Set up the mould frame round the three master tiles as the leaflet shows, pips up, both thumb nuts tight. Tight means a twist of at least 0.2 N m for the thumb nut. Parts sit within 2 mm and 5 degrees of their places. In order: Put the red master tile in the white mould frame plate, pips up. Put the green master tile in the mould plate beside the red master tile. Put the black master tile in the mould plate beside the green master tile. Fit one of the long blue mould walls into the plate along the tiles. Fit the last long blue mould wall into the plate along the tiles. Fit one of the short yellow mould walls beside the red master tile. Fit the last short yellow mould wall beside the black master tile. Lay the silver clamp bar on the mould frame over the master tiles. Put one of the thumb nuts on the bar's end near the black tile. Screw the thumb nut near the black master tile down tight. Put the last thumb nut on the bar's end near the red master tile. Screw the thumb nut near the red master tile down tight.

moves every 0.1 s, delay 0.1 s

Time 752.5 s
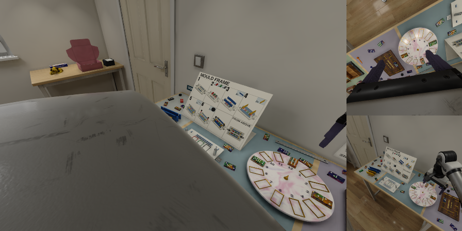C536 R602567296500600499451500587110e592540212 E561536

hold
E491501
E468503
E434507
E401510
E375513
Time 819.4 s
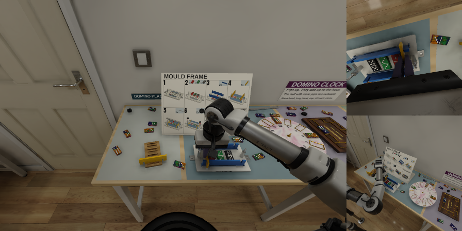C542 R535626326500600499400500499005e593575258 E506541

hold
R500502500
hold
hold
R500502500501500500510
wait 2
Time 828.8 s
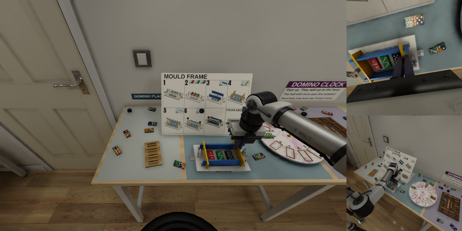C542 R568624335499600499600501501005e590557248 E506541

R500510500
R500507500
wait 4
R500502500500500500510
hold
hold
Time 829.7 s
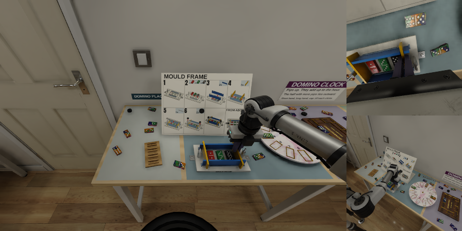C542 R568627335499600499600501501005e591559249 E506541

hold
hold
R500499500
hold
hold
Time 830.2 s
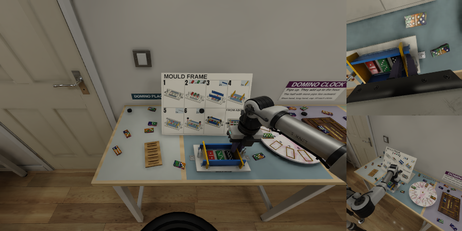C542 R568628335499600499600501501015e591559249 E506541

hold
R500495500
R500489500
R500480500
R499473502500498500516
R494474510500490500500
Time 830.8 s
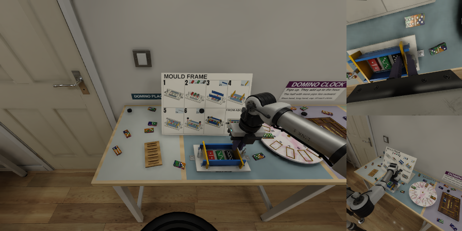C542 R568623335499600500600501501015e590557248 E506541

R488481519500481500529
R485490523500477500500
R487497521500479499532
R491500515500485499500
R494501509500491500500
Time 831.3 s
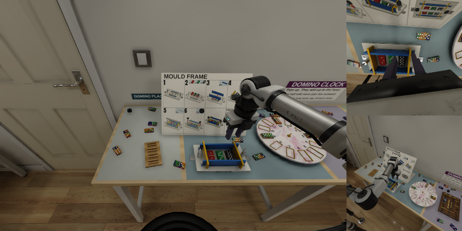C542 R563615344500600499595500531045e589555258 E506541

R497500504
R499500501500499500500
hold
hold
B500499500
B501497500
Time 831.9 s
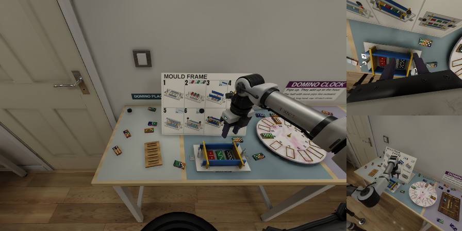C542 R561615346500600499592500539047e589556261 E506541

B501492500
B502488500
B502484500
B503480500
B504476500
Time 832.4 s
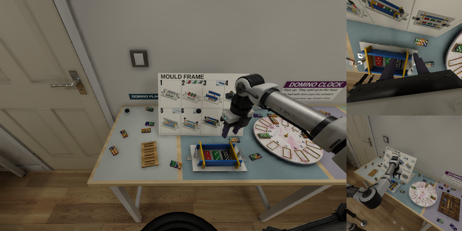C542 R561615346500600499592500539047e590555261 E506541

B505472500
B505469500
B505466500
B505464500
B506462500
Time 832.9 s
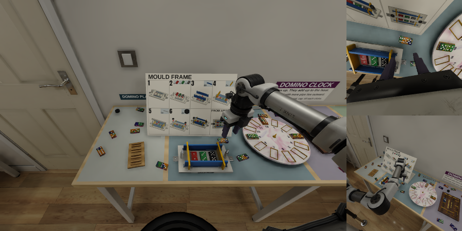C542 R561615346500600499592500538047e589556261 E506541

B507460500
B507458500
B507456500
B507455500
B507455500
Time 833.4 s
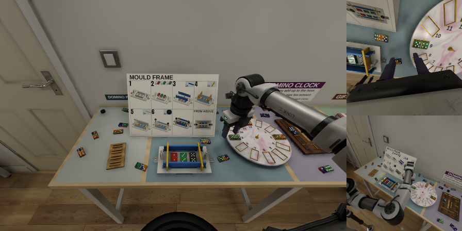C542 R561615346500600499592500538047e591556261 E506541

B507455500
B507455500
B507455501
B507456501
B506458500
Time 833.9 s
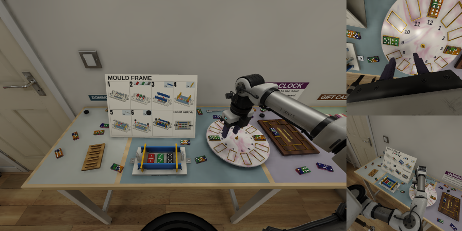C542 R561615346500600499592500538047e591556261 E506541

B506460499
B506462500
B506465500
B505468500
B504470500
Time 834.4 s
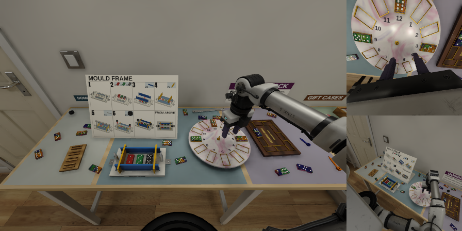C542 R561615346500600499592500538047e590556261 E506541

B504473500
B504477500
B503481500
B502485500
B502489500
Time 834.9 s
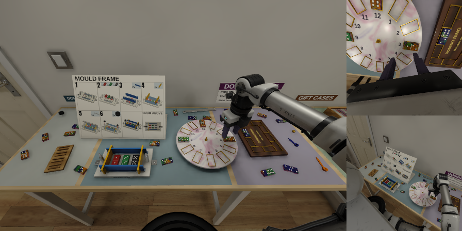C542 R561615346500600499592500538047e589556261 E506541

B501493500
hold
hold
hold
hold
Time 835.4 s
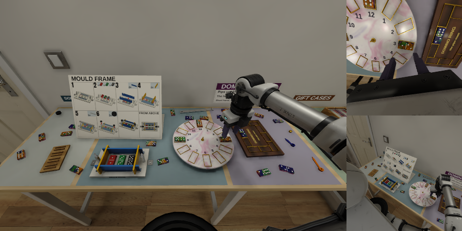C542 R561615346500600499592500538047e589556261 E506541

hold
hold
R497500504500497500500
R493500510500494500500
R487500520500488500500
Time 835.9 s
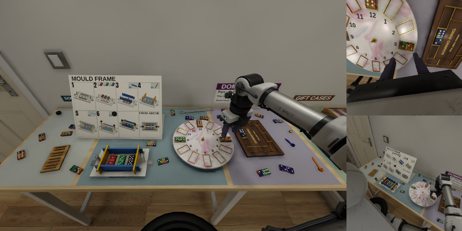C542 R561615347500600499591500541047e589556261 E506541

R480500529500482500500
R475500538500477500500
R472500542500475500500
R471500544500474500500
R470501544501473500500
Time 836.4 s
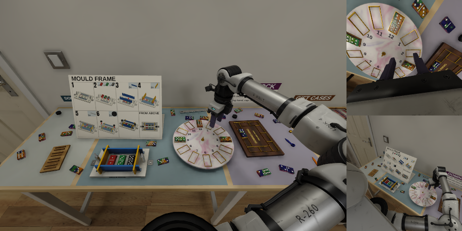C542 R549615365500600499570501572047e584558280 E506541

R470501544501473500500
R471500544501473500500
R471499544501473500500
R471501544501473500500
R471506542501474500500
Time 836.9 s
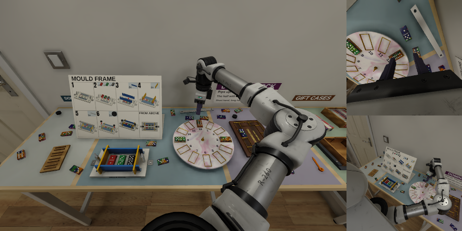C542 R532615391500600499522501598047e566562308 E506541

R475513538501477500500
R484523525501485500500
R494531510
R501527502
R501518500500500500500
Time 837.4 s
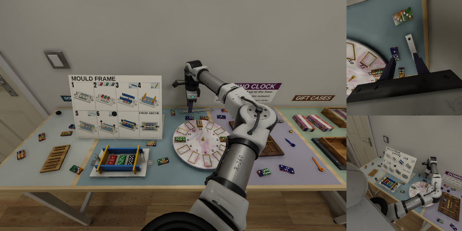C542 R524626402500600500499500600047e557569318 E506541

R500508500
hold
hold
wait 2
R503501505502500500500
R505503511504500500500
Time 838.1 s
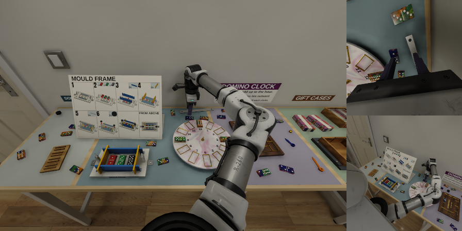C542 R524628402500600500499500600047e557571318 E506541

R505505512504500500500
R503506510503500500500
R502506505
R500507502501500500500
R499509501
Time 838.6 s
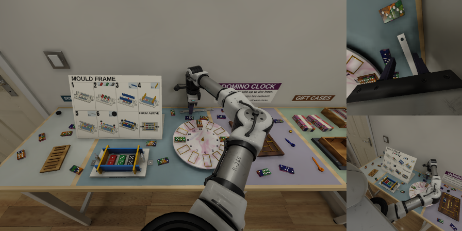C542 R526631406500600505499495600047e556572319 E506541

R500509501
R500508500
R500506500
hold
hold
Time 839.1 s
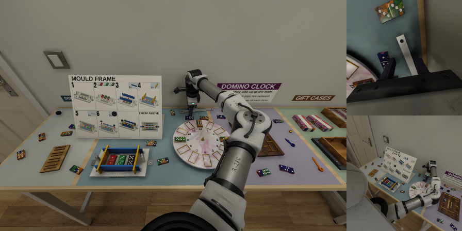C542 R526635407500600505499495600047e557574319 E506541

R500500500500500500460
R500500500500500500460
R500500500500500500460
hold
R500500500500500500464
hold
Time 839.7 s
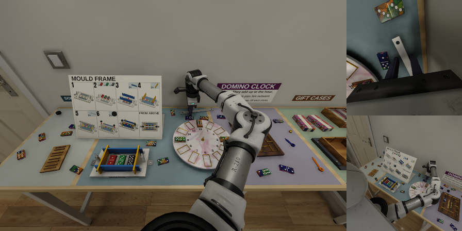C542 R526635407500600505499495600022e557574319 E506541

hold
hold
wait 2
R500495500
R500487500
R500477500
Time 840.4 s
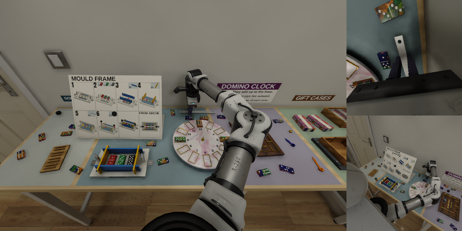C542 R526634407500600505499495600017e556574319 E506541

R500468499
R499458496
R499454489498500500500
R497462472496500500500
R495475456495500499500
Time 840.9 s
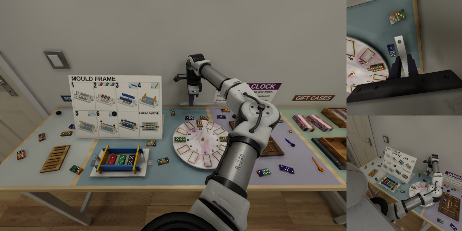C542 R526614404500600504499496600017e556565317 E506541

R492483448
R488485447
R481487450
R474490452
R467493456
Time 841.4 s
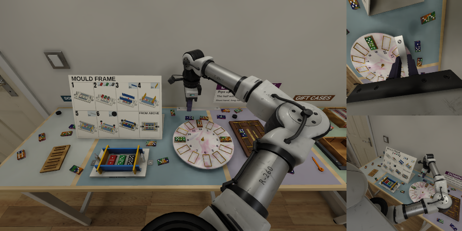C542 R519606377501600501499499600017e568557304 E506541

R462496460
R457499464
R454500468
R451502471
R450503472
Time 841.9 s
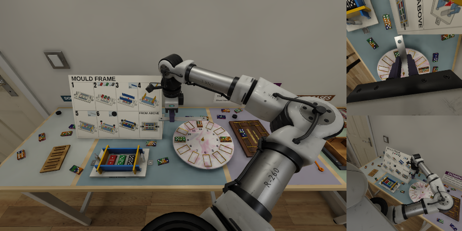C542 R495605356501600501499499600017e567551303 E506541

R451503473
R451504474
R450504475e475499523
R450505475499499501500e473512528
R451505475e469512528
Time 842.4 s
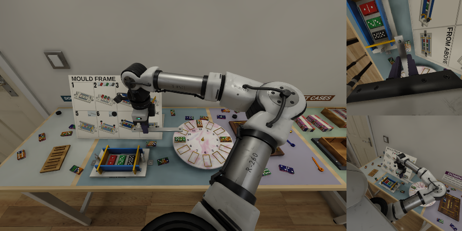C542 R469607342500600500499500600017e554551314 E506541

R451505475e465502524
R451504474501500500500e461494520
R452504474
R455504476502500501500e460504519
R460505479e463513519
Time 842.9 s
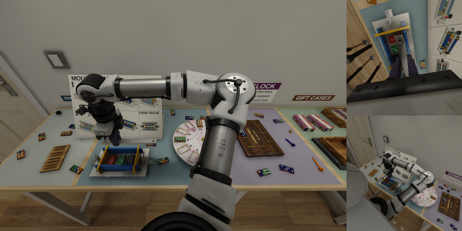C542 R443609329500600502499498600017e533551326 E506541

R473509485501500500500e474513514
R486512492501500500500e485507507
R495512497
R499511499
R500507500
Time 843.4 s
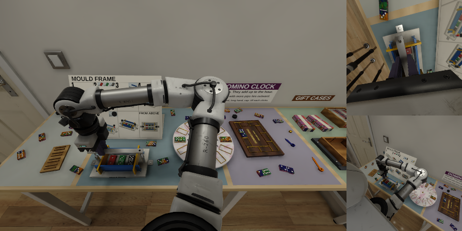C542 R436614325500600503499497600017e525555330 E506541

hold
hold
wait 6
R502503501
R504506503500500499500
R503508502
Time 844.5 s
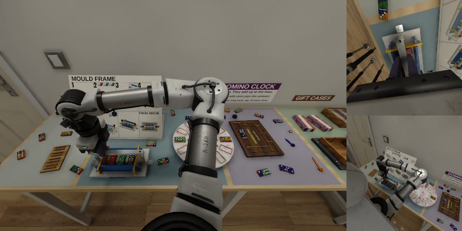C542 R436617325500600503499497600017e526556330 E506541

R501507501
R500509500
R500510500
R500511500
R500509500
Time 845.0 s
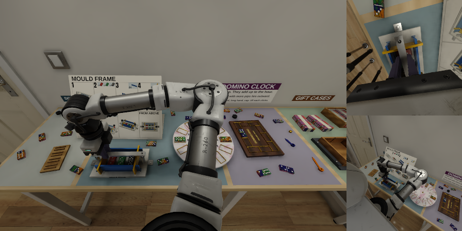C542 R437621325501600503499497600017e526558330 E506541

R500505500
R500502500
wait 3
R500500500500500500511
hold
hold
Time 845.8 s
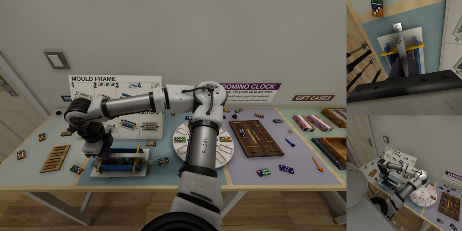C542 R437623325500600503499497600017e526559331 E506541

hold
hold
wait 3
R500494500
R502487500
R509481504501498500500
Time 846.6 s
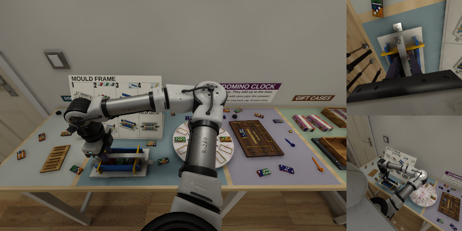C542 R437622325500600503499497600028e526558331 E506541

R519479508501496499500
R534486515500493499500
R547494520500491499503
R553499523500489499500
R553500524500489498500
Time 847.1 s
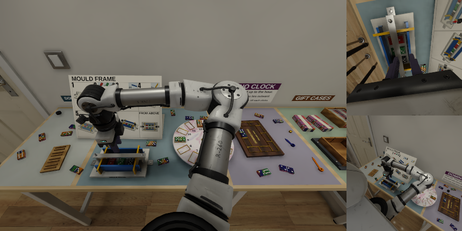C542 R450615331501600504489496599028e540557325 E506541

R553501523500489498500
R553501523500489499500
R553500524501489499500
R553500524501490498500
R553500523500490498500
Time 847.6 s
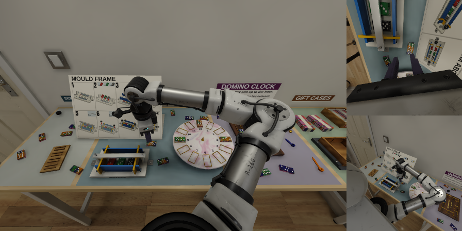C542 R478615344502600504469496595031e562562312 E506541

R553500523500489498503
R553500523500489498500
R552500523501489499500
R553500523501489499500
R553500523500489498500
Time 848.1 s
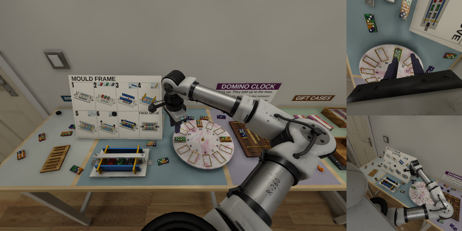C542 R506615356503600505451497587034e575566298 E506541

R553500523500490498500e510508486
R552500523501490498500
R552500523501489499500
R553500523500489499500
R553500523500489498500
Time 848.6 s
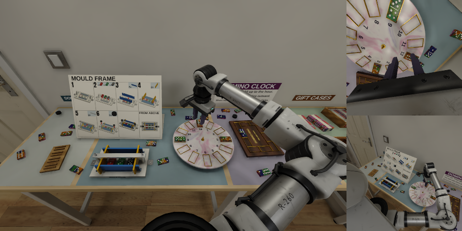C542 R534615368503600506435497576034e581570290 E506541

R552500523501489498503
R552500523501489498500
R552500524501489498500
R552500524501489498500
R552500523500489499500
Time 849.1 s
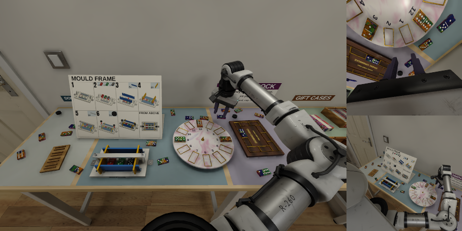C542 R562615381504600507421499562037e581570290 E506541

R552501523500489499500
R548505523501490498500
R534519518501493498500
R517531511
R506530506
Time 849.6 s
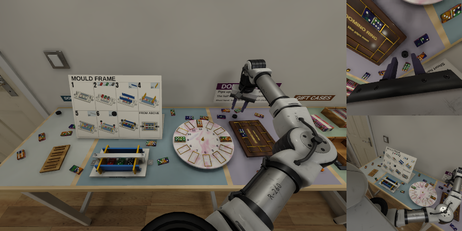C542 R587618392504600508412500547037e577572298 E506541

R501519503
R500509501
R500503501
R500500501500499500500
hold
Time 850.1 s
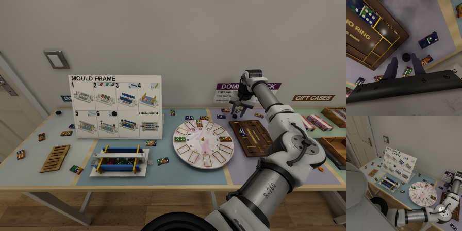C542 R589627393505600509411500546037e576576299 E506541

hold
R500501504
R501504509
R502512509
R502517506
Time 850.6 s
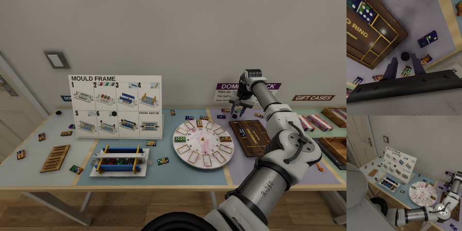C542 R589628396505600509411500546037e574577302 E506541

R501517504
R501512502501500500500
R500506501
R500502500
hold
